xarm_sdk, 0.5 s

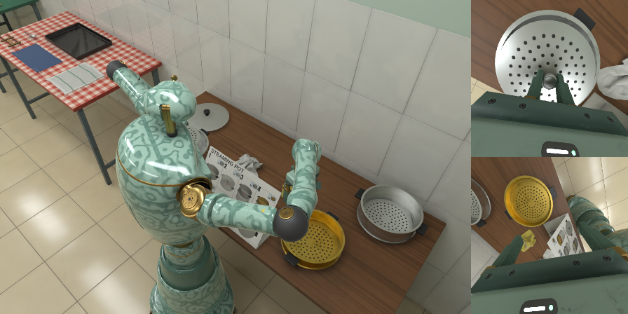R 404 -259 429, 0 -1 -100, -98 -18 0, 110. L 172 492 180, 18 18 -97, 71 -70 1, 25. Base. Camera -126 -913 1462, 28 64 -72, 91 -41 -1
right.set_servo_cartesian([403.6, -259.1, 429.2, -180.0, -0.4, -79.5])
right.set_gripper_position(850)
left.set_servo_cartesian([171.7, 492.5, 180.1, 179.6, -14.8, 45.7])
left.set_gripper_position(192)
base.move(0.0, 0.0, 0.0)

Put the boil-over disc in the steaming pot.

right.set_servo_cartesian([404.1, -259.2, 428.9, -180.0, -0.4, -79.5])
left.set_servo_cartesian([177.2, 487.7, 93.4, 179.6, -14.9, 45.7])
left.set_gripper_position(0)
